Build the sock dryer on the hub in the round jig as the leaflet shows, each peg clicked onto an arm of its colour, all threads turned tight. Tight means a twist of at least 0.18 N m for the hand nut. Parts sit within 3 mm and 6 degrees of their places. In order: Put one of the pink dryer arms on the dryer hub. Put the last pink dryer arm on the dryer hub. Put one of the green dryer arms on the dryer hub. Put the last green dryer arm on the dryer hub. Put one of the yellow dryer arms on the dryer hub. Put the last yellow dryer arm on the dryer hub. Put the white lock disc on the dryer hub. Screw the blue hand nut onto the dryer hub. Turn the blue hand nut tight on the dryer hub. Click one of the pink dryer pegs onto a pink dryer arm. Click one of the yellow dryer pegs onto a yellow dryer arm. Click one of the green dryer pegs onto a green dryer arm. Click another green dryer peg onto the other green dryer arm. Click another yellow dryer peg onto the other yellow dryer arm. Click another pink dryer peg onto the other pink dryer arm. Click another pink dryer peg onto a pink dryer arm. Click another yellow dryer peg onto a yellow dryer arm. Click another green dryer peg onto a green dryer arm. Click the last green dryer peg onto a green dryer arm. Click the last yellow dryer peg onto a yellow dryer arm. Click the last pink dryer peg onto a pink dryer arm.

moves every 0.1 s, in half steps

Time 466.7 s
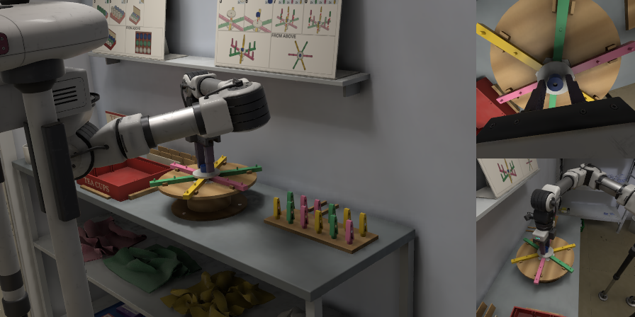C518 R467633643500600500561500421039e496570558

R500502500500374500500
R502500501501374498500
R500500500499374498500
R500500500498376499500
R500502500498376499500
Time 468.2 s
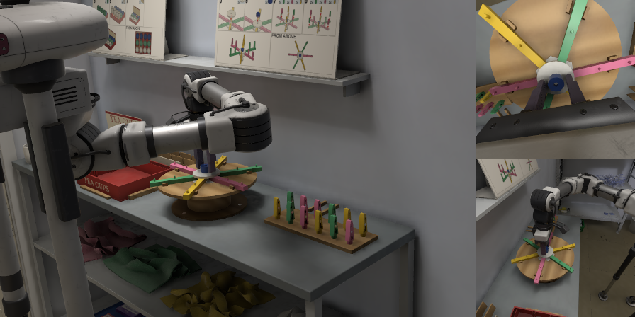C518 R467633643500600500425500567039e497581558

R500500500501374498500
R500502500501376498500
R500498500499384498461
R500500500498424499500
R500500500500468500500
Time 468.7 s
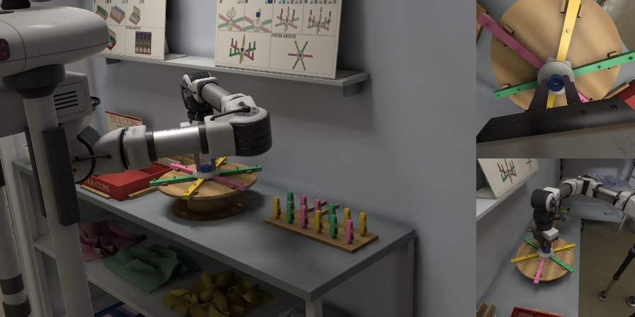C518 R467633643500600500401500484029e497584559

hold
R500502500
R500510500
R500516500500508500500
R500516500500550500500
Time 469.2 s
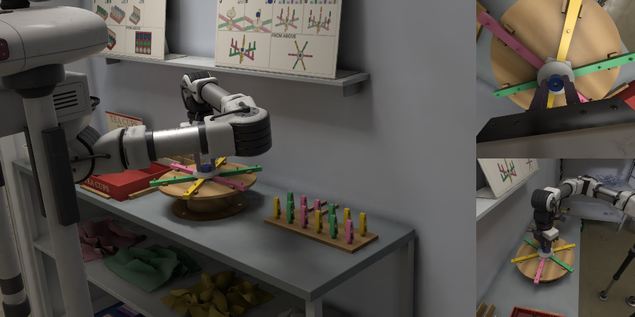C518 R467633643500600500401501488028e497584558

R500516500499594502500
R500516500499620502500e502506499
R500516500499626502500
R500516500501628502500
R500516500501628502500
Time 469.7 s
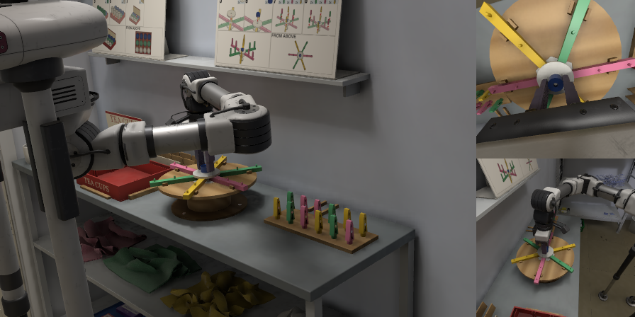C518 R466633643500600500440500580028e497583559

R502516501499628502500
R502516501499628502500
R502516501501628502500e499502496
R502516501501628502500e501504496
R501516498502628501500e499504496
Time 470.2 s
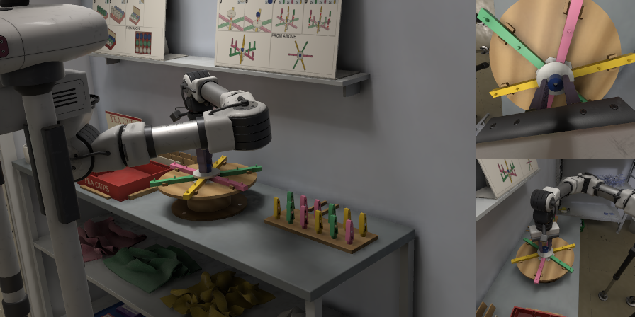C518 R467633643500600500544500590028e497581559

R501516498500628500500e501500496
R501516498499628502500e501502496
R501516498499628502500e501494496
R501516498499628502500
R501516498499628502500
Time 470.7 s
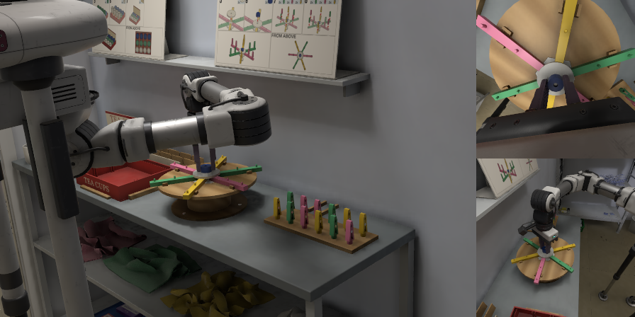C518 R467633643500600500600500500028e497578558

R501516498499628502500
R501516498501628502500
R499516498501628502500
R498516499501626502500
R498516499499626502500
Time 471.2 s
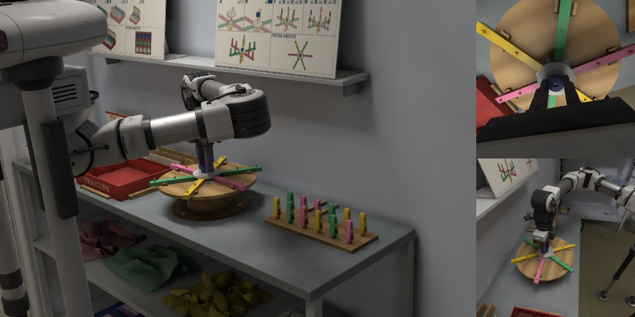C518 R467633643501600500545500411028e497574558

R498516499501628502500
R498516499501628502500
R498516499501628502500e499498498
R498516499501628502500
R498516501501620502500
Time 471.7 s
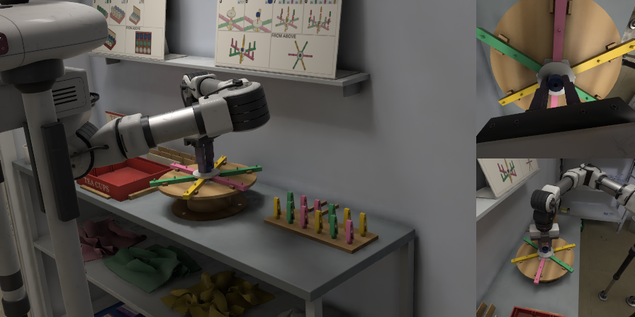C518 R467633643501600500440500420028e496571558

R498516501501578502500
hold
hold
R499516502502502501500
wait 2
R498508501
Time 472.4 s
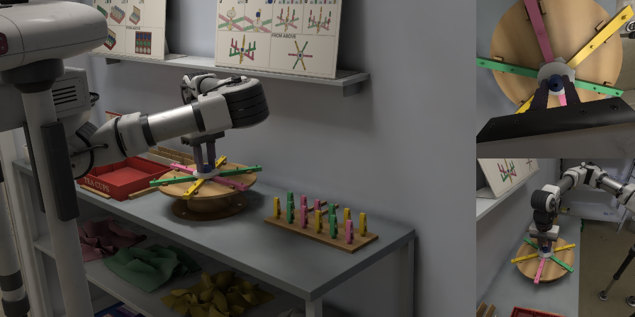C518 R467633642501600500423500436028e496569558

R498502501502500501511
R498500501
hold
hold
R502500501500492500500
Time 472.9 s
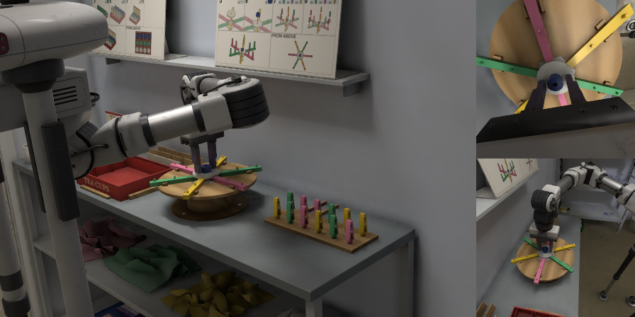C518 R466633643500600500423501436039e496569558

R502500501500452500500
R500500500500406500500
R501502498498380499500
R501502498498374499500e504524501
R500500500500374500500
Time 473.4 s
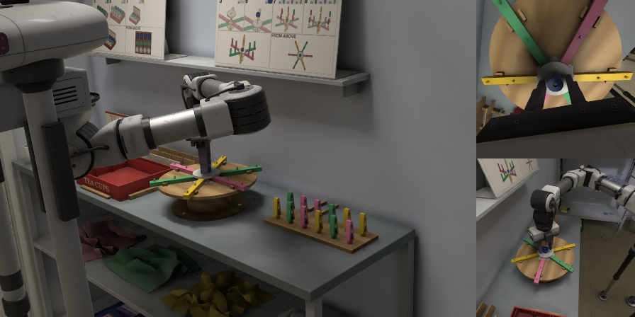C518 R467633643500600500500500400039e496572558

R500500500500374500500
R500500500501374498500
R500502500501374498500
R500502500501376498500e501520502
R500500500500376500500
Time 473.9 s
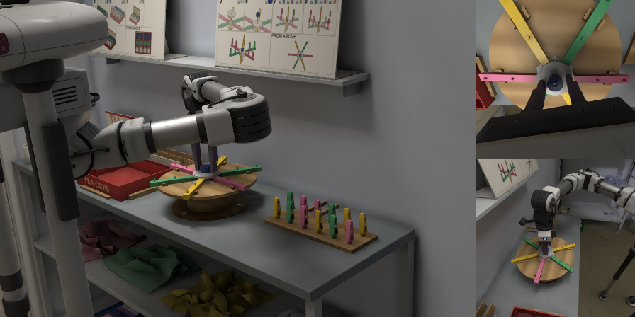C518 R467633643500600500589500455039e497576558

R500500500500374500500
R500500500499374498500
R500500500499374498500
R500500500500374500500e501520502
R500502500500374500500
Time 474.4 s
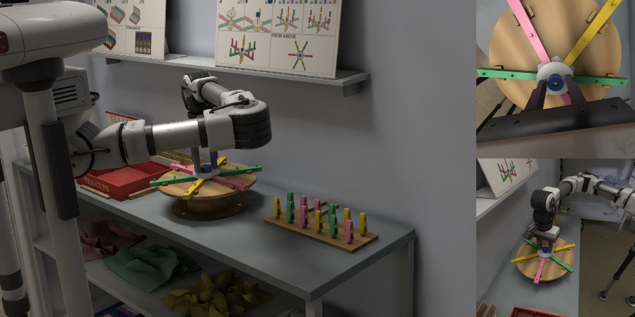C518 R467633643500600500580500560039e497580558

R500502500500374500500
R500502500498374499500
R500498500500374500500e499512502
R500500500500374500500
R500500500500374500500
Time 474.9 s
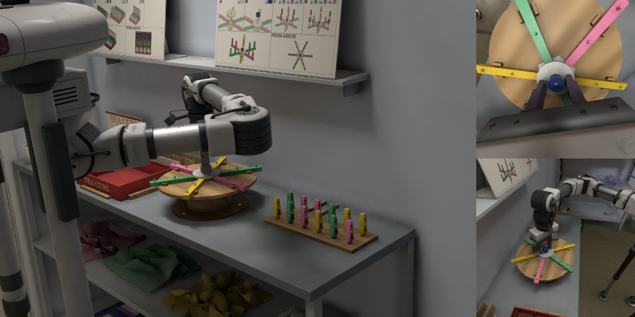C518 R467633643500600500482500598039e497583558

R500500500501376498500
R500500500501376498500
R500500500499374498500
R500500500498374499500e501514504
R500502500500374500500
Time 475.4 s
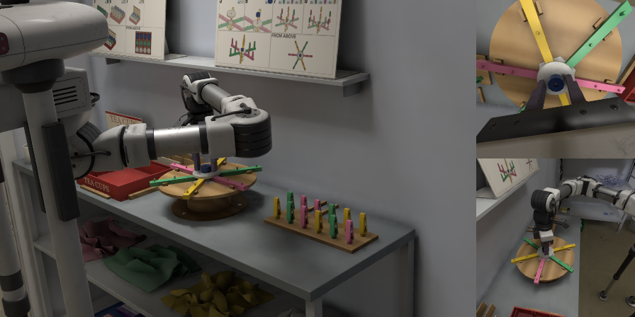C518 R467633643500600500408500539039e497585559

R500502500500382500461
R500500500501424498500
R500498500500468500500
R500500500500494500500
hold
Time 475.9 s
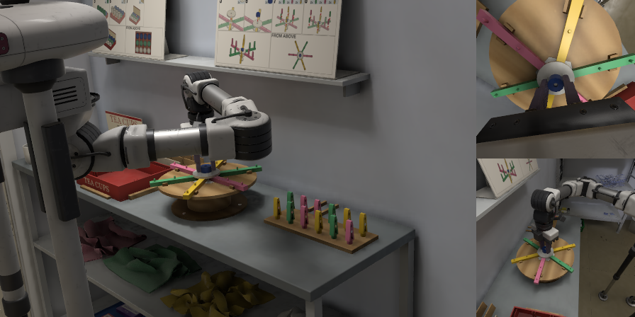C518 R467633643500600500401500483028e497586558

R500500500
R500502500
R500508500
R500514500500508500500
R500516500500550500500
R500516500500596500500
R500516500500620500500
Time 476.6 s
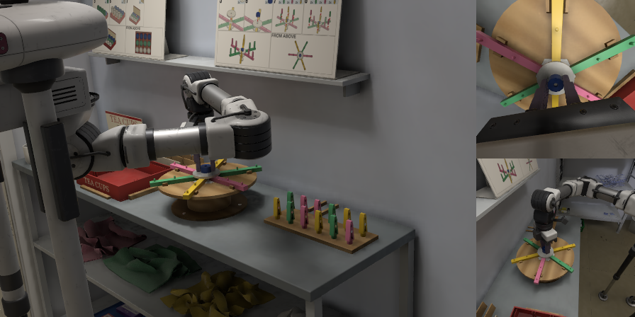C518 R467633643500600500401500516028e497585559

R502516501500626500500e502504501
R502516501499628502500e500508500
R502516501499628502500e501508498
R502516501499628502500
R502516501501628502500
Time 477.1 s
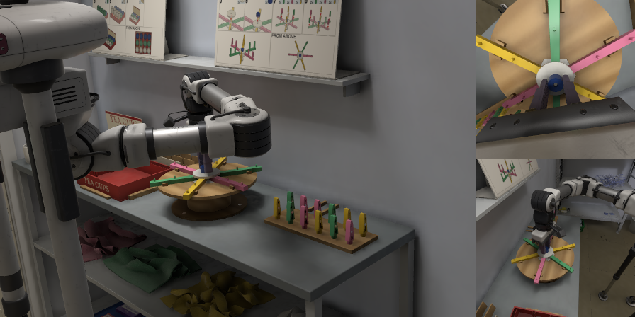C518 R466633643501600500469500595028e497584559

R502516501501628502500
R502516499501628502500
R502516499500628500500e501506496
R502516499500628500500
R501516498500628500500
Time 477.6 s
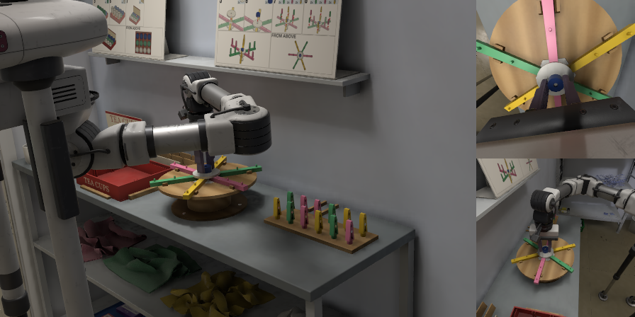C518 R466634643500600500571500570028e497583559

R501516498500628500500
R501516498501626502500
R501516498501626502500
R501516498499628502500
R501516498499628502500
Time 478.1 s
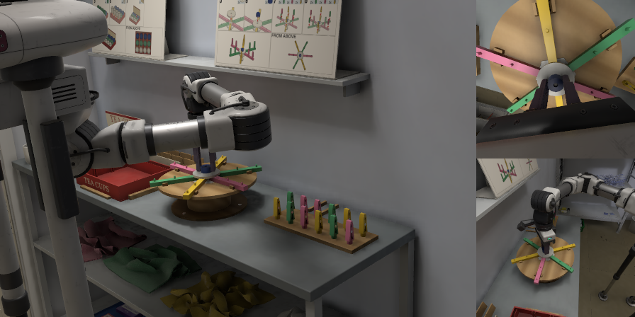C518 R467634643500600500598500478028e497581558

R501516498499628502500
R499516498499628502500
R498516499501628502500e499500496
R498516499501626502500e499502496
R498516499501626502500e499500496
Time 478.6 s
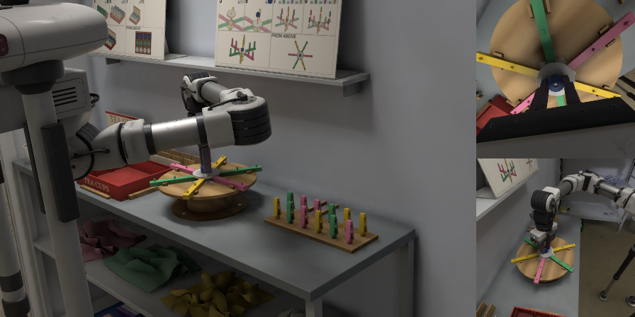C518 R467634643501600500513500401028e497578558

R498516499501628502500e501500496
R498516499501628502500
R498516499501618502500
R499516502501578502500
hold
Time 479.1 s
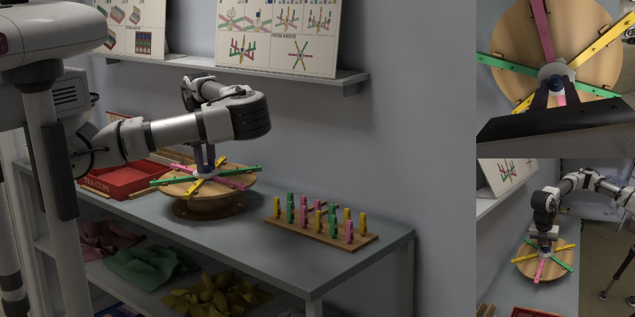C518 R467634643500600500425500434028e497575558

R499516502502508501500
hold
hold
R499508502
R499502502502500501511
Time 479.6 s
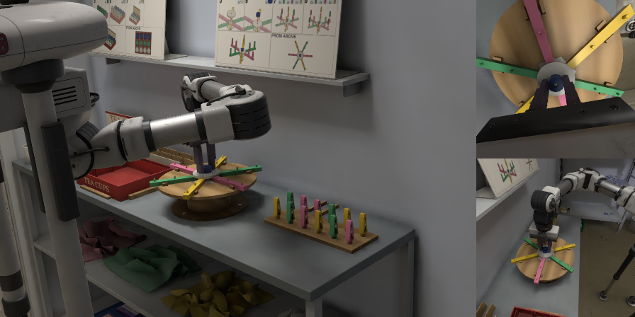C518 R467634643500600500423500436028e497575558

R499500502
hold
hold
hold
R500500500500500500500
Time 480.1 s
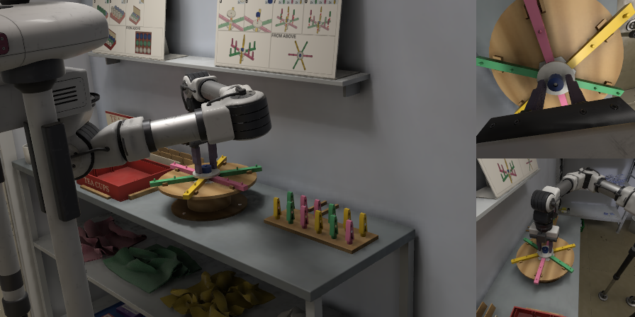C518 R467634643500600500423500436039e497575558

R501500498500492500500
R500500500500454500500
R500502500500412500500
R500502500498388499500
R500500500498384499500e501516504
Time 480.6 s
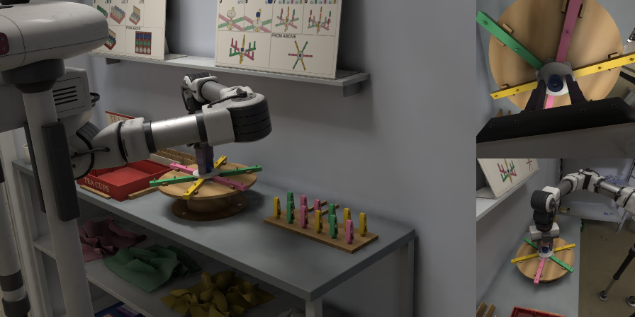C518 R467634643500600500473500404039e497576558

R500500500500382500500
R500500500500382500500
R500500500501382498500
R500500500501384498500
R500502500500384500500
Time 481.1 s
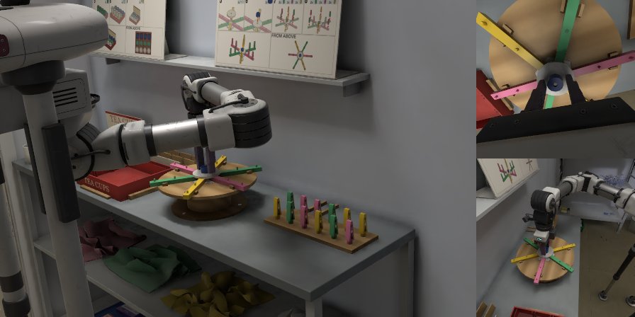C518 R467634643500600500561500421039e497579558

R500502500500382500500e502520501
R500500500500382500500
R498500499501382498500
R500502500501384498500
R500500500500384500500e499510502
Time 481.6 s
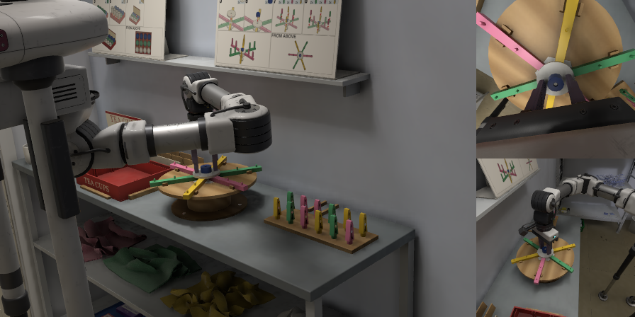C518 R467634643500600500597500522039e497582558

R500500500498382499500
R500500500498382499500
R500498500500382500500
R500500500500390500461
R500500500500428500500
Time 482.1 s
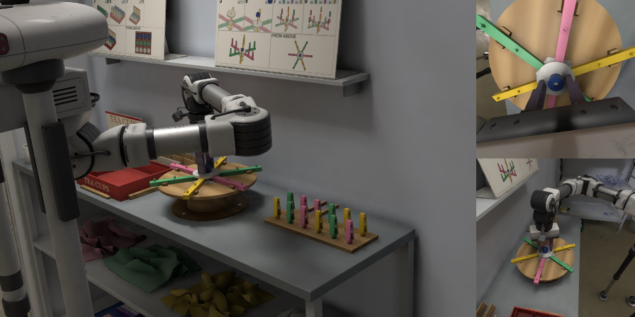C518 R467634643500600500535500594037e497584559

hold
R500500500500496500500
hold
hold
R500502500500502500500
hold
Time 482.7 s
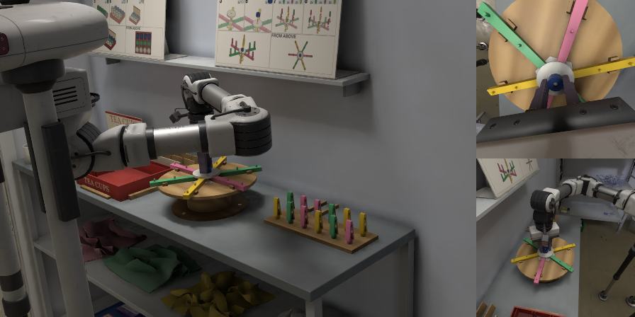C518 R467634643500600500530500595028e497584559

R500502500500502500500
hold
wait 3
R500502500500504500500e500506500
R500502500500508500500e502510501
Re500506500
